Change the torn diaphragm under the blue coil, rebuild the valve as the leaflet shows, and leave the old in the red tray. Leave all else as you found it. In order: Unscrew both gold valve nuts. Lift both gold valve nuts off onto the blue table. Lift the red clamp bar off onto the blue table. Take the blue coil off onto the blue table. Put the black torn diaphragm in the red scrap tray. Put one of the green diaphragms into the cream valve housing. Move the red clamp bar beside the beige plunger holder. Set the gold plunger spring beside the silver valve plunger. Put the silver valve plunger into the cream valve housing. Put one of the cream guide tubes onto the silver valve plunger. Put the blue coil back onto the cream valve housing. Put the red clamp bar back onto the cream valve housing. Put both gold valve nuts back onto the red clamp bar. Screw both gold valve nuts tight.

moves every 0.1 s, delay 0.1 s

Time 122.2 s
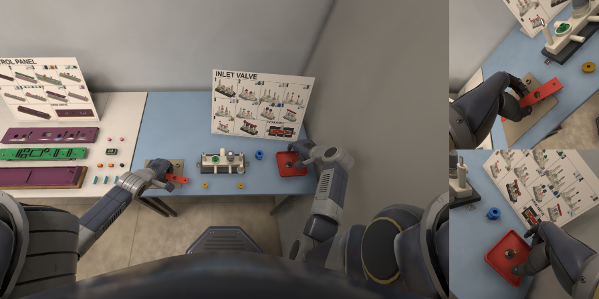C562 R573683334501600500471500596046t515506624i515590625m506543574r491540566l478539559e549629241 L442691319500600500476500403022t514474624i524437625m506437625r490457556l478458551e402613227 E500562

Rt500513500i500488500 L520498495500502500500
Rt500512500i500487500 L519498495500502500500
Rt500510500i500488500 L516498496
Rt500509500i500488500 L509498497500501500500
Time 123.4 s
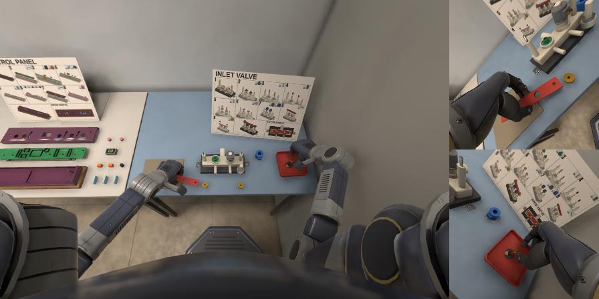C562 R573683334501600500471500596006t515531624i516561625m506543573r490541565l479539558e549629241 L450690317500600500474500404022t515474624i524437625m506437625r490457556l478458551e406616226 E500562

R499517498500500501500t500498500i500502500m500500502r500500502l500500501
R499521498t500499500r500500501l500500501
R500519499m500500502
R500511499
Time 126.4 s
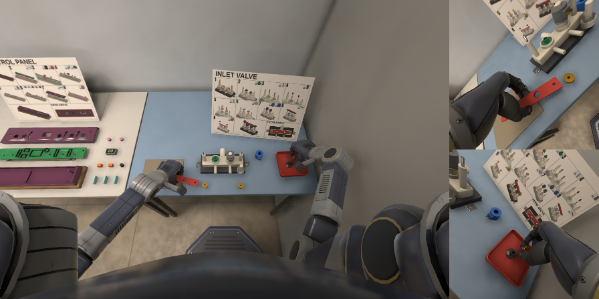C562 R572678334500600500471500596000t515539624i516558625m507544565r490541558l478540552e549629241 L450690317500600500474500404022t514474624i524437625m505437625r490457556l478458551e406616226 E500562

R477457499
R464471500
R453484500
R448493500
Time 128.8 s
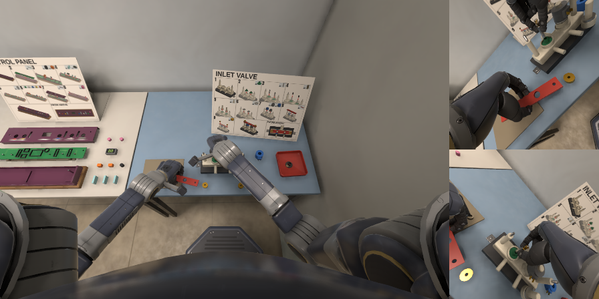C562 R489677336500600501471499596000t516539624i516558625m507545565r490542557l478541552e550629252 L450690317500600500474500404022t514474624i524437625m505437625r490457556l478458551e406616226 E500562

R503501498
R502501498501500501500
hold
hold
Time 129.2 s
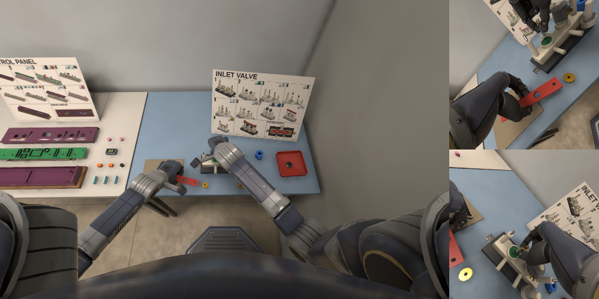C562 R489677336499600502471498596000t516539624i516558625m507545565r490542557l478541552e550629250 L450690317500600500474500404022t514474624i524437625m505437625r490457556l478458551e406616226 E500562

hold
R501500499501500500500
R500501498502500500500
R500502498
R501503498
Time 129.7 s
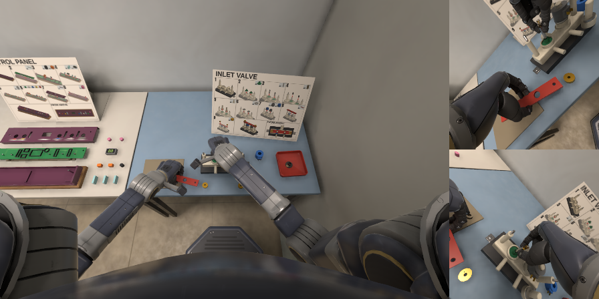C562 R489678335499600504471496596000t516539624i516558625m507545565r490542557l478541552e550629249 L450690317500600500474500404022t514474624i524437625m505437625r490457556l478458551e406616226 E500562

R501502499
hold
hold
hold
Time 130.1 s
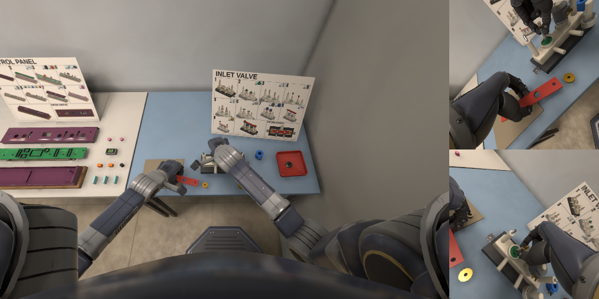C562 R489679335499600504471496596000t516539624i516558625m507545565r490542557l478541552e550629249 L450690317500600500474500404022t514474624i524437625m505437625r490457556l478458551e406616226 E500562

R501502499
R501505499
R501506499
R501505499t501504499i501495499
Rt500501500i500498500
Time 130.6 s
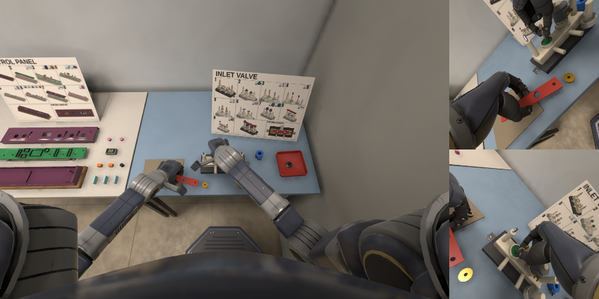C562 R489681335499600504471496596000t516539624i516558625m507545565r490542557l478541552e550629249 L450690317500600500474500404022t514474624i524437625m505437625r490457556l478458551e406616226 E500562

Rt500499500i500501500
Rt500498500i500502500
Rt500497500i499504500
Rt500497500i499504500
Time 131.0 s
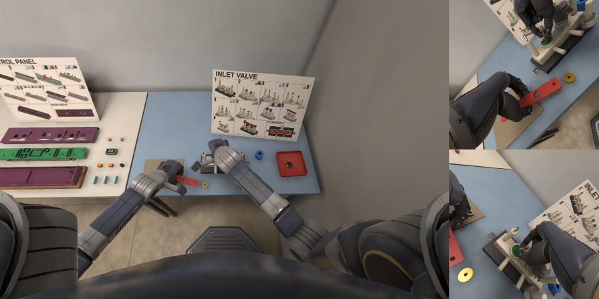C562 R489681335499600504471496596001t515537624i516560625m507545565r490542557l478541552e550629249 L450690317500600500474500404022t514474624i524437625m505437625r490457556l478458551e406616226 E500562

Rt500495500m500500501r500499501l500499501
R500500499i500501500m500498504r500500502l501498503
Rt500497500m500499503r500498506l501498506
Rt500498500m500498505r500499506
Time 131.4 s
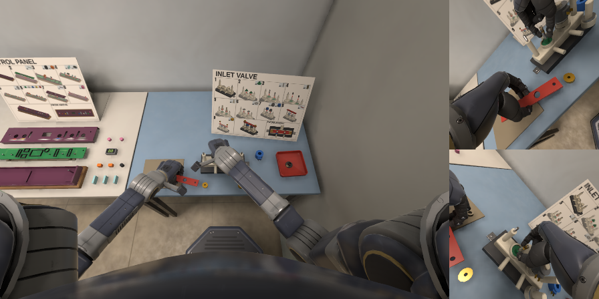C562 R489681335499600504471496596006t515532624i515563625m507544567r490542559l478540554e550629249 L450690317500600500474500404022t514474624i524437625m505437625r490457556l478458551e406616226 E500562

R501497499m500498504r500500504 L500497500
R501489499r500500502l500500502 L499491503500503500500
R501479499m500500502r500500502l500500502 L497484506500507500500
R501472499m499501502 L494475511500511500500t500476492e469483522
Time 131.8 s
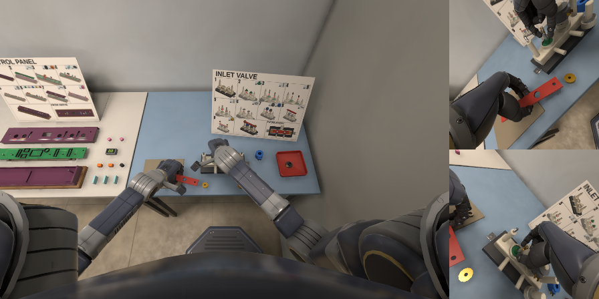C562 R489678335499600504471496596007t515531624i515563625m507541571r490541564l479539558e550629249 L449688318500600500470500404022t514474624i524437625m505437625r490457556l478458551e402614229 E500562

R501470499 L493467515500514500500e461475531
R505473497500503500500 L493463517500515500500e463471534
R511479494499507500500m500501501 L493464517500514500500e474475527
R518488490499512500500m500501501r500499501 L495471513501512500500e486484517
